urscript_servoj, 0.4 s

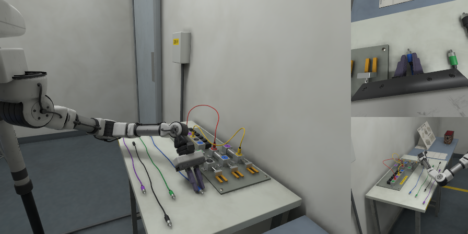R joints -50 59 84 103 -86 -66 -141, 739 -190 866, 6 -69 -72, -100 -10 0, 16. Torso joints 676. Base. Camera 430 -699 1335, 37 87 -33, 92 -39 1
servoj([-0.8648, 1.0214, 1.4716, 1.7991, -1.5089, -1.1519, -2.4681])
rq_move(218)
set_torso([0.676])
set_base([0.000, 0.000, 0.0000])

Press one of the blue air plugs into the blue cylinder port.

servoj([-0.8638, 1.0216, 1.4734, 1.7991, -1.5100, -1.1545, -2.4690])
rq_move(254)
set_base([0.000, 0.000, -0.0002])
